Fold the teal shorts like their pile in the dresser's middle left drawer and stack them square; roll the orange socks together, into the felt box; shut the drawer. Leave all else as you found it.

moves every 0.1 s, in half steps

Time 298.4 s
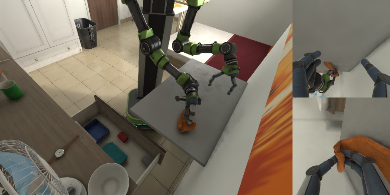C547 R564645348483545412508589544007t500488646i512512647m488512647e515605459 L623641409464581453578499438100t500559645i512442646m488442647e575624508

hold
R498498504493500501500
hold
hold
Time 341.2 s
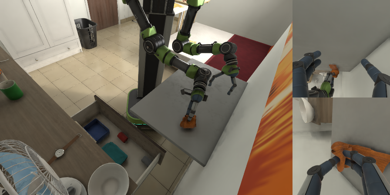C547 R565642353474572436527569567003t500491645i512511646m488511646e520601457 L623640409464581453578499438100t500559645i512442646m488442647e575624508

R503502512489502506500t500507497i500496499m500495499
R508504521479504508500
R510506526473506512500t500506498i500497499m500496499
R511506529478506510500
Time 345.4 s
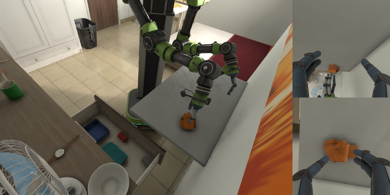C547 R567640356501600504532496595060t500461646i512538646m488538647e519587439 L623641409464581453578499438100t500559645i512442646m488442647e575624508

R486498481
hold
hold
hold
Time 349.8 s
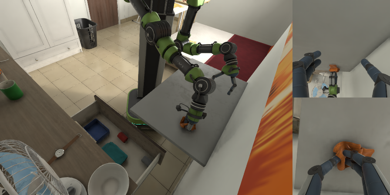C547 R565651348503599511530489595003t500492645i512512646m488512646e520571428 L623641409464581453578499438100t500559645i512442646m488442647e575624508

R501480513474504509500t500512494i500490496m500490496
R499474517469504511500
R501472518467504512500
R502474520466506513500
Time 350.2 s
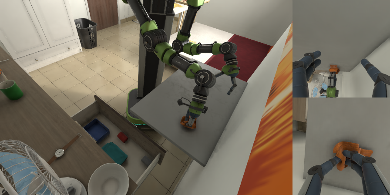C547 R565647350498600494532506595002t500493645i512511646m488512646e519586437 L623640409464581453578499438100t500559645i512442646m488442647e575624508

R505476519464506513500
R506478522464506513500
R505480518469506511500
hold
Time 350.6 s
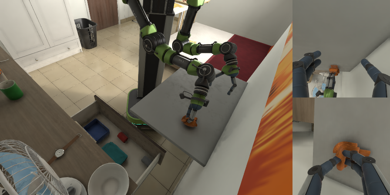C547 R566644352491597476534525591001t500493645i512511646m488511646e519594445 L623640409464581453578499438100t500559645i512442646m488442647e575624508

hold
hold
hold
hold
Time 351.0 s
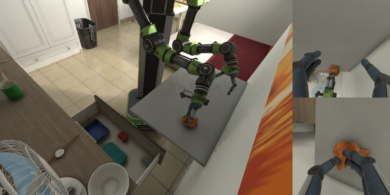C547 R566644352490596474534528590001t500493645i512511646m488511646e519594447 L623641409464581453578499438100t500559645i512442646m488442647e575624508

R501496507489500504500 L519492517497492503500
R505492513478502510500 L540486533493484506500
R507490518470504513500 L559482545491478507500
R509488519466506513500 L564480548489476506500
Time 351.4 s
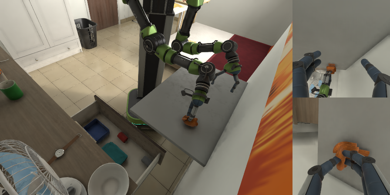C547 R567643354485592464534539586001t500493645i512511646m488511646e520596450 L629639413466578447583499445100t500559645i512442646m488442647e573624508

R510488517466506513500 L566478548489476506500
R510490517465506515500 L566478548488476508500
R509492519464506517500 L566478548488476508500
R510494522464506517500 L561480546491476507500
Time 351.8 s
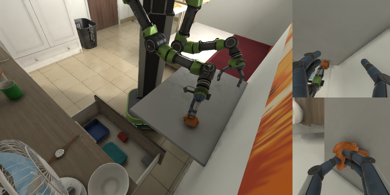C547 R568641356476582448533557575001t500493645i512511646m488511646e522598454 L640635421471573438590499456100t500559645i512442646m488442647e571624506

R511496524462506516500 L544486534493484506500
R513498525462506518500 L524492521497490503500
R515498526462506518500
R514498523464506517500
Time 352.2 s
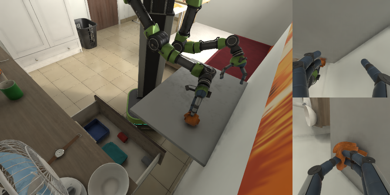C547 R570641359467566433529575560001t500493645i512510646m488511646e525597457 L645634424473571435592500462100t500559645i512442646m488442647e571624505

R509496519473504512500
hold
hold
R498498504
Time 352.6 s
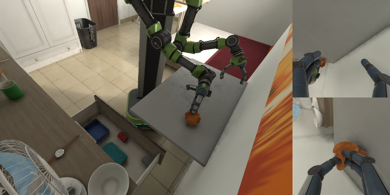C547 R571640361464559428526581552001t500493645i512510646m488511646e529594458 L645634424473571435592500462100t500559645i512442646m488442647e571624505

hold
hold
hold
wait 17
R500502509489492504500
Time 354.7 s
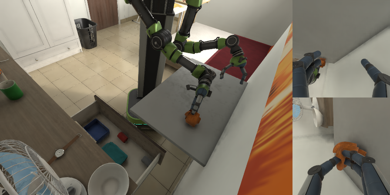C547 R571641361464559428526581553001t500493645i512510646m488511646e529594458 L645634424473571435592500462100t500559645i512442646m488442647e571624505

R502506516479486508500
R501510522470480513500
R502510525468480514500
R504512530473482512500
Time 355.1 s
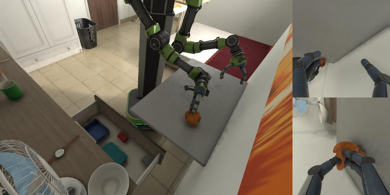C547 R572642363467547418517588543000t500493645i512510646m488510646e527598461 L645634424473571435592500462100t500559645i512442646m488442647e571624505

R507512534479486508500
R507514534484488506500
R505514533488490503500
R505510524490492502500
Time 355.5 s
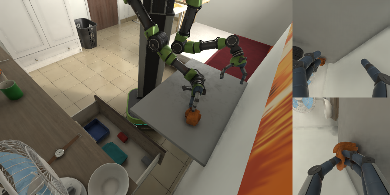C547 R574644368472536411511593535000t500493645i512510646m488510646e526601464 L645634424473571435592500462100t500559645i512442646m488442647e571624505

hold
R499500506
hold
hold
hold
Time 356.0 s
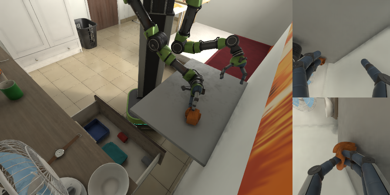C547 R574645369474534410509594533000t500493645i512510646m488510646e525601465 L645634424473571435592500462100t500559645i512442646m488442647e571624505

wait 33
R500500511501502498500
R503502519503502499500
R506504527
R507504529504500500500
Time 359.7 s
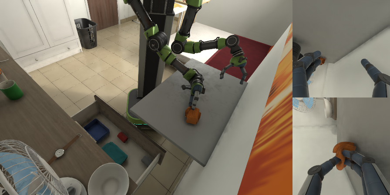C547 R575645372473535410510594534000t500493645i512510646m488510646e525602466 L645634424473571435592500462100t500559645i512442646m488442647e571624505

R508504532505500498500
R507504529
R504502521
hold
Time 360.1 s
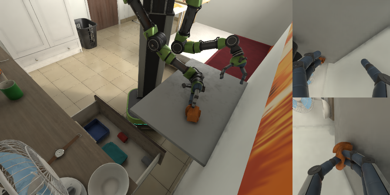C547 R576646376473537411511593536000t500493645i512510646m488510646e525603469 L645634424473571435592500462100t500559645i512442646m488442647e571624505

hold
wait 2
Ri500505500m500505500
hold
Rt500510496i500505500m500505500
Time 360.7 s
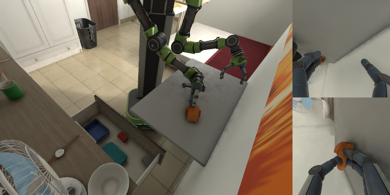C547 R576646376473538411511593536001t500497643i512515646m488515646e525603469 L645634424473571435592500462100t500559645i512442646m488442647e571624505

Ri500506500m500506500
Ri500506500m500506500
hold
hold
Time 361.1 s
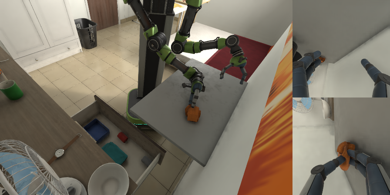C547 R576646376473537411511593536003t500503641i512523647m488523646e525603469 L645634424473571435592500462100t500559645i512442646m488442647e571624505

hold
hold
R498498504511500496500
R499498508520500494500
R498496510528500490500
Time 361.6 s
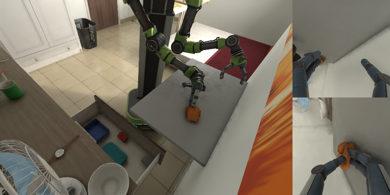C547 R576646377474544414513590542003t500503641i512523647m488523646e523605470 L645634424473571435592500462100t500559645i512442646m488442647e571624505

R499496513530500491500
R500494511531500489500
R500496511531500489500
R500496509533500490500
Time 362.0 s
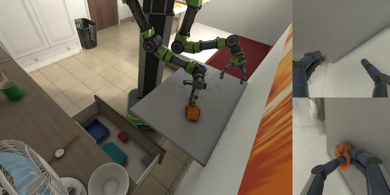C547 R576646378477559423517581557003t500503641i512523647m488523646e519608472 L645634424473571435592500462100t500559645i512442646m488442647e571624505

R500498511533500488500
R502498512535500489500
R502496512535498489500
R502496510535498489500
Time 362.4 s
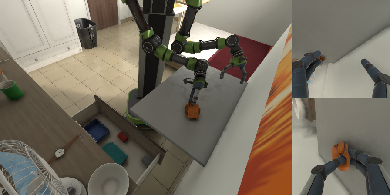C547 R577647380480574436521567571003t500503641i512523647m488523646e517609472 L645634424473571435592500462100t500559645i512442646m488442647e571624505

R502498510533500488500
R501498507524500491500
hold
R498498504505500498500
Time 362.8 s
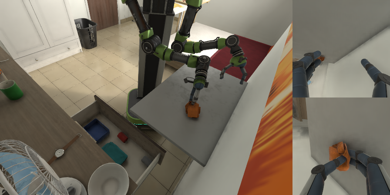C547 R577647381484583446524556579003t500503641i512523647m488523646e517609471 L645634424473571435592500462100t500559645i512442646m488442647e571624505

hold
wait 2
Rt500491503i500509501m500509501
hold
Rt500492503i500509501m500509501
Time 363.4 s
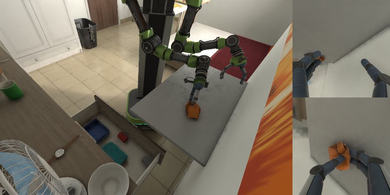C547 R577647381484583446524556579014t500497643i512529647m488529647e517609470 L645634424473571435592500462100t500559645i512442646m488442647e571624505

Ri500508501m500508501
Ri500508500m500508500
Ri500507500m500507500
Ri500506499m500507499
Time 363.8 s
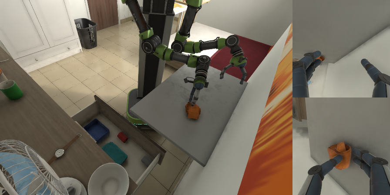C547 R577647381484583446524556579027t500494644i512538648m488538648e517609470 L645634424473571435592500462100t500559645i512442646m488442647e571624505

Ri500506499m500507499
Ri500506499m500507499
Ri500505499
hold
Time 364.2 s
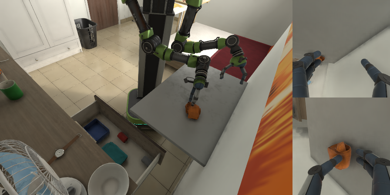C547 R577647381484583446524556579033t500494644i512544647m488545647e517609470 L645634424473571435592500462100t500559645i512442646m488442647e571624505

Rm500501500
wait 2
R497486497513500495500t500470501i500490500m500489500
R497476492526502491500t500462501i500498500m500498500
R497466488536502487500t500463501i500507500m500507500
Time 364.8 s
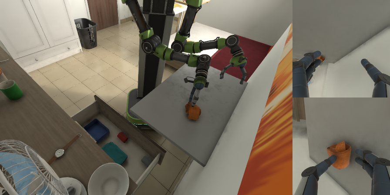C547 R577646381485586451525551582051t500472646i512541646m488541647e517608469 L645634424473571435592500462100t500559645i512442646m488442647e571624505

R499464487541502487500t500475500
R497470486541502487500
R498476484539504486500
R496486483536504487500
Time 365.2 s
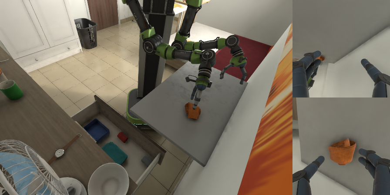C547 R578641379491595471529530591085t500448646i512551646m488551647e519604462 L645634424473571435592500462100t500559645i512442646m488442647e571624505

R495488481536504487500
R495488481536504487500
R495490482533504488500
R495492487524502491500
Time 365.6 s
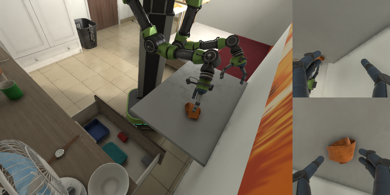C547 R577640376497600491533509594086t500448646i512551646m488551647e521599454 L645634424473571435592500462100t500559645i512442646m488442647e571624505

hold
hold
hold
hold
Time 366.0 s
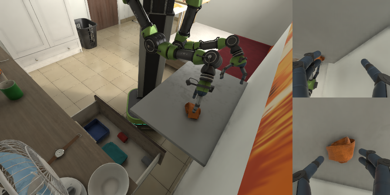C547 R577639375499600497533503594086t500448646i512551646m488551647e521597452 L645634424473571435592500462100t500559645i512442646m488442647e571624505

hold
hold
R499500502
hold
R499500502
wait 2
R498510499t500491500i500509500m500509500
R500522496497502501500t500490500i500510500m500510500
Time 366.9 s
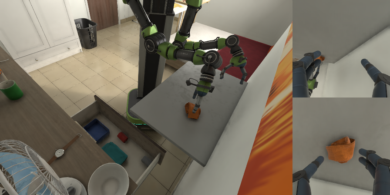C547 R577640375499600497533503594089t500446646i512553647m488553647e521597452 L645634424473571435592500462100t500559645i512442646m488442647e571624505

R501532492
R501534492
R501534494497500501500
R499534497
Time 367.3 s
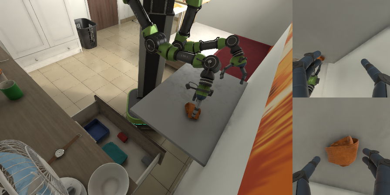C547 R578646373498600496534505594105t500438646i512560647m488561647e522596451 L645634424473571435592500462100t500559645i512442646m488442647e571624505

R500534500
R500534500
R500524500
hold
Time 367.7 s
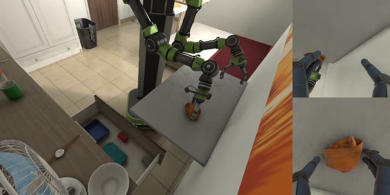C547 R578651373498600495534505594105t500438646i512560646m488561647e522596451 L645634424473571435592500462100t500559645i512442646m488442647e571624505

hold
hold
R497498503
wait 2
Rt500507500i500491500m500492500
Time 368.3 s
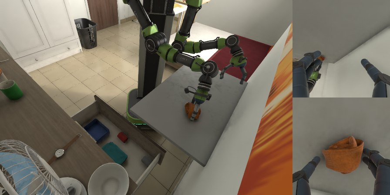C547 R578652373498600495534505594105t500438646i512560646m488560647e522596451 L645634424473571435592500462100t500559645i512442646m488442647e571624505

Rt500511500i500488500m500488500
Ri500488500m500489500
Rt500510499i500488500m500489500
Rt500510499i500488500m500488500
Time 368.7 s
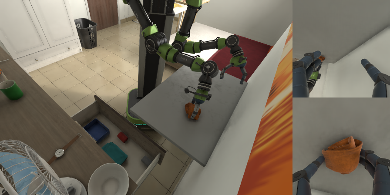C547 R578652373498600495534505594078t500451646i512546646m488547647e522596451 L645634424473571435592500462100t500559645i512442646m488442647e571624505

Rt500511500i500488500m500488500
Rt500512500i500488500m500488500
Rt500512500i500488500m500488500
Rt500512500i500488500m500488500
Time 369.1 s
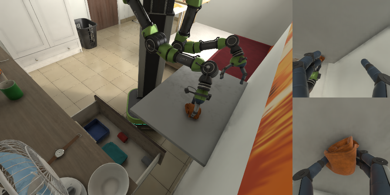C547 R578652373498600495534505594050t500465645i512532647m488532647e522596451 L645634424473571435592500462100t500559645i512442646m488442647e571624505

Rt500512500i500488500m500488500
Rt500511500i500495500m500495500
Rt500505500i500495500m500494500
Rt500502500i500499500m500499500
Rt500504499i500495499m500495499
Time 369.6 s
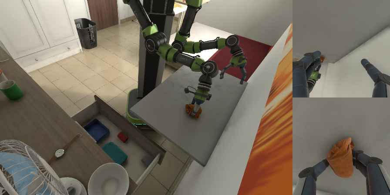C547 R578652373498600495534505594031t500475646i512523647m488523647e522596451 L645634424473571435592500462100t500559645i512442646m488442647e571624505

Rt500510497i500492498m500492498
Rt500513496i500489497m500489497
hold
Rt500504499i500495499m500496499
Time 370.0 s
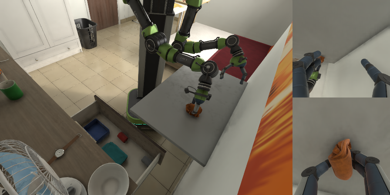C547 R578652373498600495534505594014t500485643i512516645m488515645e522596451 L645634424473571435592500462100t500559645i512442646m488442647e571624505

Rt500500501i500498500m500499500
Rt500499501i500500501m500500501
Rt500499501m500501501
Rt500499501i500500501
hold
Rt500499500
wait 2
R499490502
R499480502i500501500
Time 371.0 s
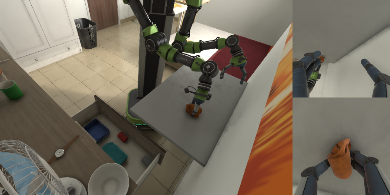C547 R578651373498600495534505594019t500481645i512516646m488516646e522596451 L645634424473571435592500462100t500559645i512442646m488442647e571624505

R499470502
R497466501m500501500
R495462502t500500501m500501501
R490456502i500499500
